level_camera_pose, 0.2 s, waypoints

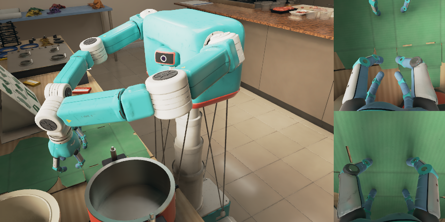R -384 592 803, 0 100 -1, -30 -1 -95, 95, tips 0 -54 123, 55 0 123, 0 55 123, -54 0 123. L -313 518 615, -12 95 29, 44 -22 87, 40, tips 0 27 123, 26 0 123, 0 -26 123, -27 0 123. Base. Camera 607, -2 50 87, 100 4 0
R404648451500600499470499405095t500500500i500500500m500500500r500500500 L422630404488595529544478587040t500500500i500500500m500500500r500500500 B500500500

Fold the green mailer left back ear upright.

R405652451500600500469500405095i502500502m500500501r510500502 L424638399496598521551484585040
